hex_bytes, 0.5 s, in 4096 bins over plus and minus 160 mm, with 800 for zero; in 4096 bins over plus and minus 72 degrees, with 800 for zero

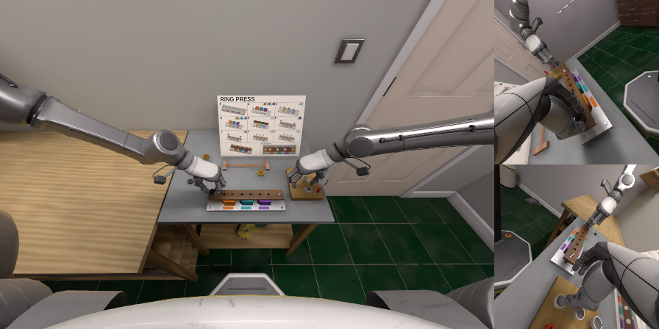R 210 515 341, -1 100 0, -100 -1 -1, 50, tips 13 18 134, 25 84 136, 7 84 135, -11 43 71. L -129 523 315, -1 100 -1, -100 -1 0, 16, tips 16 -33 135, 26 -65 136, 7 -66 135, -11 -44 67. Base. Head 0 50. Camera 607, 0 77 64, 100 0 0

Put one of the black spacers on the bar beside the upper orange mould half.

80080080080080080084E80080080080080080080080080080080080080080084B800800800FC9800800800800800800800800800800800800800800800800800
